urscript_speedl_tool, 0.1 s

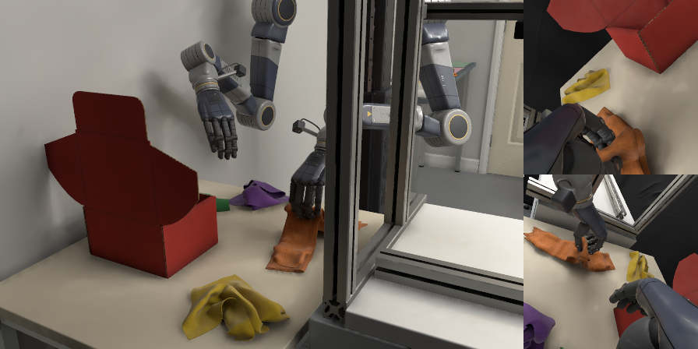R -103 375 1240, 0 100 0, 41 0 -91, 88, tips 15 -4 125, 21 99 126, 4 98 125, -13 99 122, -28 99 105. L 83 483 1089, -5 100 -6, 63 8 78, 6, tips 16 -40 122, 21 -61 125, 4 -61 124, -12 -57 122, -28 -59 109. Base. Camera 549, -1 34 94, 100 3 0

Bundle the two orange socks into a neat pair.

speedl(in_tool([0.000, 0.000, 0.000, 0.00, 0.00, 0.00]), a=5) # right
rq_move(23) # right
set_thumb([0.000, 0.000, 0.000]) # right
set_index([0.000, 0.000, 0.000]) # right
set_middle([0.000, 0.000, 0.000]) # right
set_ring([0.000, 0.000, 0.000]) # right
set_little([0.000, 0.000, 0.000]) # right
speedl(in_tool([0.011, -0.031, -0.137, 0.00, 0.00, 0.00]), a=5) # left
rq_move(255) # left
set_thumb([0.000, 0.000, 0.000]) # left
set_index([0.000, 0.000, 0.000]) # left
set_middle([0.000, 0.000, 0.000]) # left
set_ring([0.000, 0.000, 0.000]) # left
set_little([0.000, 0.000, 0.000]) # left
set_base([0.000, 0.000, 0.00])
